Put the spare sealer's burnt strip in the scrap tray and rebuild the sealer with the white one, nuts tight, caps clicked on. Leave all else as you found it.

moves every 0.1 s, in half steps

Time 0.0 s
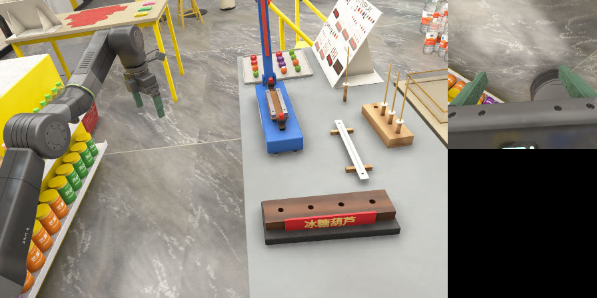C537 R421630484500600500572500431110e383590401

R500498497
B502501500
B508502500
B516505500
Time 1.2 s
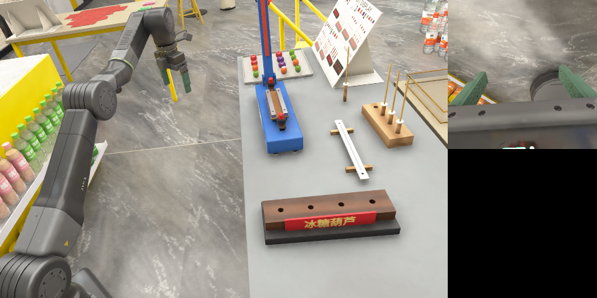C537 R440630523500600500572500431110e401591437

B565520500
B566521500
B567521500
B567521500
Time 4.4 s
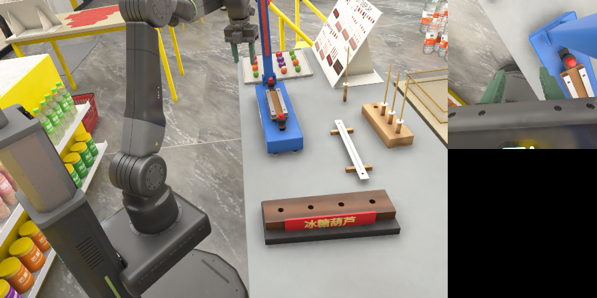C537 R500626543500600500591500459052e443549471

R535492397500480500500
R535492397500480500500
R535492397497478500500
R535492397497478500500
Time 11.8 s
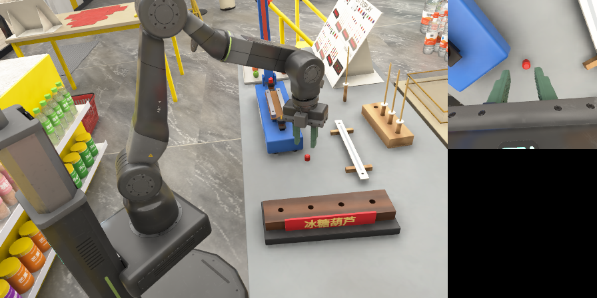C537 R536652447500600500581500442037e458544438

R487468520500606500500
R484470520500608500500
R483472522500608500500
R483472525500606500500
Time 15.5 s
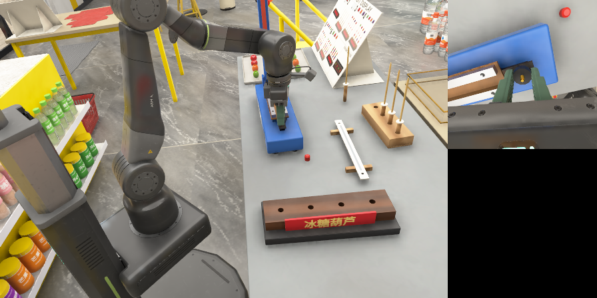C537 R523645469500600500491500400026e447541442

R500498500500398500500
R500498500500396500500
R500498500500396500500
R500498500500396500500
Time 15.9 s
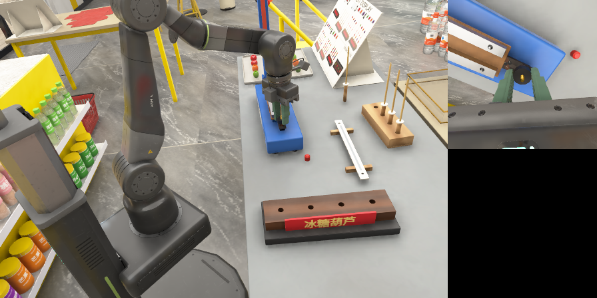C537 R523645469500600500563500422026e447541442

R500498500500398500500
R500498500500398500500
R499498501500396500500
R499498501501396501500
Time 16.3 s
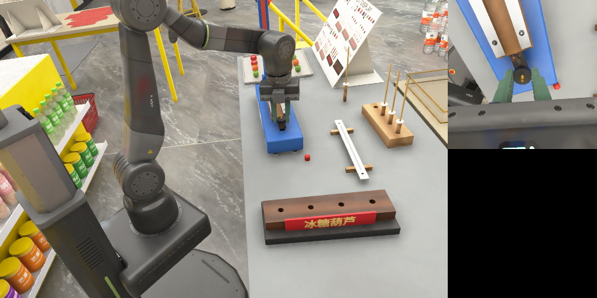C537 R523645469500600499599500489026e447540442

R499498501501396501500
R499498501500396500500
R499498501500398500500
R499498501500398500500
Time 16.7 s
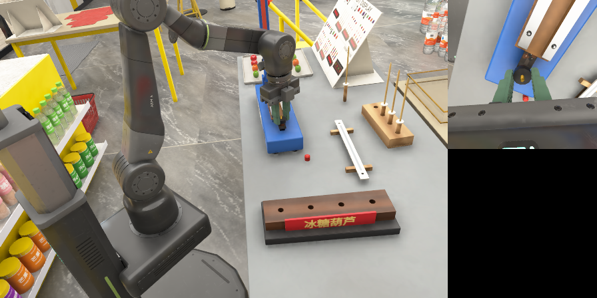C537 R523645469500600500579500561026e447540442

R499498501500396500500
R497498500500396500500
R497498500500398500500
R497498500500404500500
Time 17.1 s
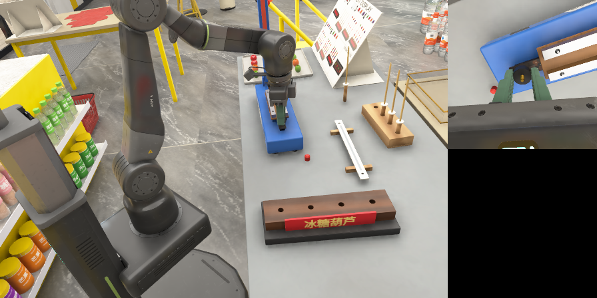C537 R523645469500600500513500599026e447540442

R497498500500416500500
R497498500500440500500
R497498500500472500500
hold
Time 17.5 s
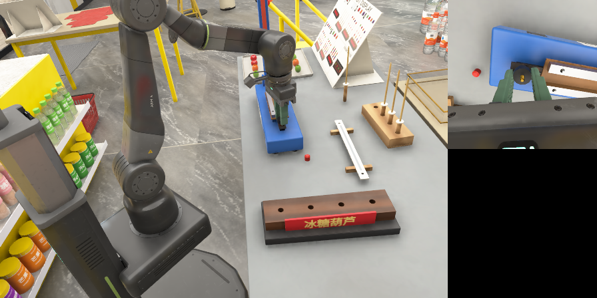C537 R523645469500600500469500595026e447540442

hold
R497498500500500500510
R497498500500500500509
hold
hold
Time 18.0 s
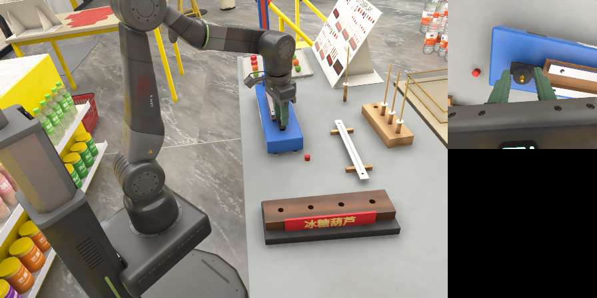C537 R523645469500600500469500595036e447540442

R499498499500506500500
R500500500500530500500
R500500500500560500500
R499498499500584500500
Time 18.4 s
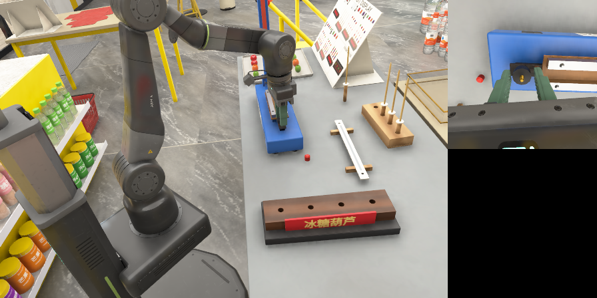C537 R523645469500600500484500599035e447540442

R499498499500596500500
R499498499500602500500
R497500500500602500500
R497500500500602500500
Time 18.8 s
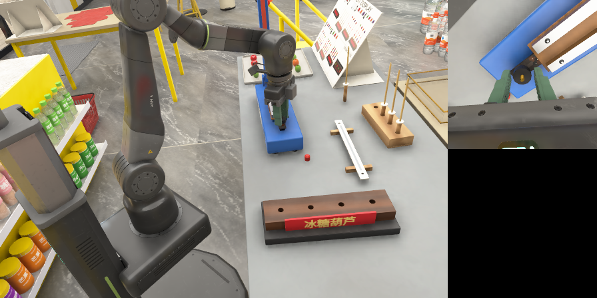C537 R523645469500600500561500579035e447540442

R499498499500604500500
R500498500500604500500
R500498500500602500500
R497500500500602500500
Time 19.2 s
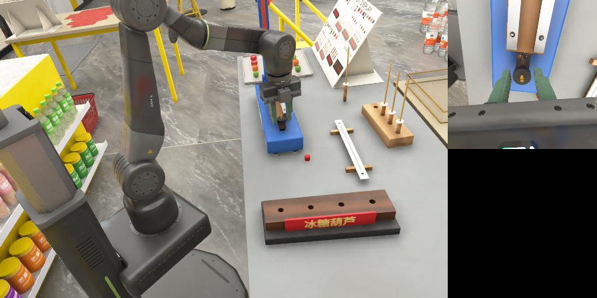C537 R523645469500600500599500513035e447540442

R497500500500604500500
R499498499500604500500
R499498499500602500500
R499498499500602500500
